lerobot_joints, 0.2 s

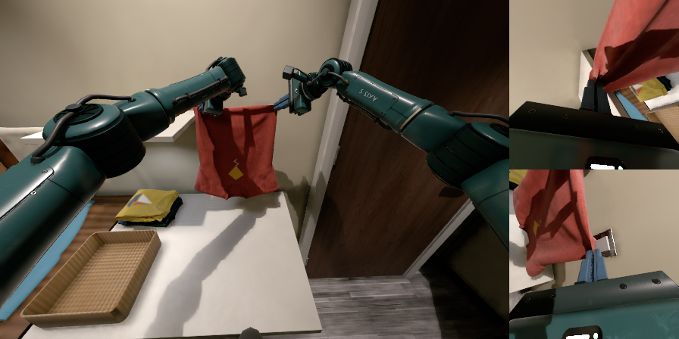R joints 101 23 -78 53 -84 49 -79, 734 -96 479, 69 53 -49, 57 1 82, 2. L joints 106 0 -90 36 40 -85 -40, 733 165 477, 67 56 -48, -58 0 -81, 3. Torso joints 427. Base. Head -1 31. Camera 119 -2 598, 85 -2 -52, -2 -100 0
{"right_j1.pos": 100.9, "right_j2.pos": 23.5, "right_j3.pos": -77.7, "right_j4.pos": 53.4, "right_j5.pos": -83.7, "right_j6.pos": 48.8, "right_j7.pos": -78.8, "right_grip.pos": 2, "left_j1.pos": 105.9, "left_j2.pos": -0.2, "left_j3.pos": -89.8, "left_j4.pos": 35.6, "left_j5.pos": 40.5, "left_j6.pos": -84.9, "left_j7.pos": -39.7, "left_grip.pos": 2, "t1.pos": 427.0, "forward.pos": 0.0, "left.pos": 0.0, "turn_left.pos": 0.0, "pan.pos": -1.2, "tilt.pos": 31.4}

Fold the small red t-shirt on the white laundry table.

{"right_j1.pos": 100.9, "right_j2.pos": 23.5, "right_j3.pos": -77.7, "right_j4.pos": 53.5, "right_j5.pos": -83.8, "right_j6.pos": 48.7, "right_j7.pos": -78.8, "right_grip.pos": 1, "left_j1.pos": 105.9, "left_j2.pos": -0.1, "left_j3.pos": -89.8, "left_j4.pos": 35.7, "left_j5.pos": 40.4, "left_j6.pos": -84.9, "left_j7.pos": -39.6, "left_grip.pos": 0, "t1.pos": 427.0, "forward.pos": 0.0, "left.pos": 0.0, "turn_left.pos": 0.0, "pan.pos": -1.2, "tilt.pos": 31.4}
